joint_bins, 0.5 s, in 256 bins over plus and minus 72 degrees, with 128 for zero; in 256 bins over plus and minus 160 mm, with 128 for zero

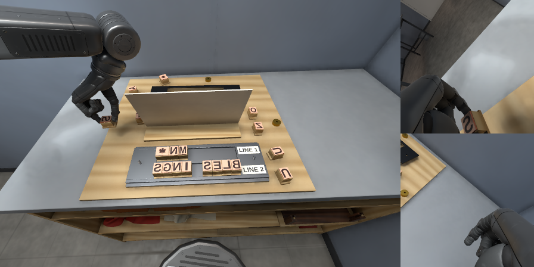R joints 141 85 -87 110 99 -95 19, 388 -402 1106, 0 0 -100, 99 17 0, 25, tips 15 19 124, 15 75 125, 7 43 74, -10 40 66, -22 39 59. L joints 135 40 -127 99 106 -113 144, 434 313 951, -22 -5 -97, 21 -98 0, 14, tips 15 -26 124, 15 -67 125, 7 -44 64, -10 -41 57, -22 -41 51. Torso joints 193. Base. Head 7 42. Camera 148 9 1271, 63 9 -77, 12 -99 -2

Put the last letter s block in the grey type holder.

128 128 128 128 128 128 128 67 128 128 128 128 128 128 128 128 128 128 128 128 128 128 128 139 128 140 171 123 136 125 0 128 128 128 128 128 128 128 127 128 128 127 127 128 127 127 128 128 128 128 128 128
